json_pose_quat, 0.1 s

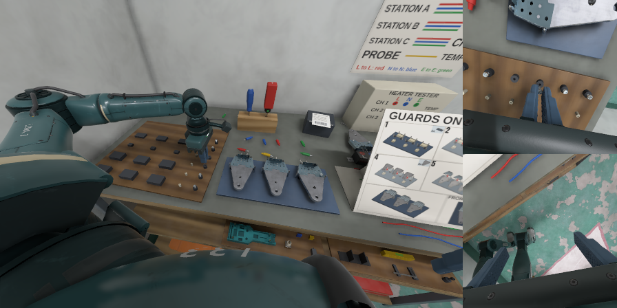R 346 -319 110, 0 0 -100, 0 -100 0, 110. L 399 320 60, 2 0 -100, -96 -29 -1, 8. Base. Head 29 43. Camera 101 41 450, 64 36 -68, 49 -87 0
{"right": {"position": [0.346, -0.319, 0.110], "rotation": [0.000, 1.000, -0.001, 0.001], "gripper": 0.110}, "left": {"position": [0.399, 0.320, 0.060], "rotation": [0.004, -0.804, 0.595, -0.007], "gripper": 0.008}, "base": [0.000, 0.000, 0.000], "head": [0.513, 0.751]}

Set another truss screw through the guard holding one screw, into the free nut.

{"right": {"position": [0.346, -0.320, 0.109]}, "left": {"position": [0.408, 0.297, 0.082], "rotation": [0.004, -0.805, 0.593, -0.006], "gripper": 0.000}}
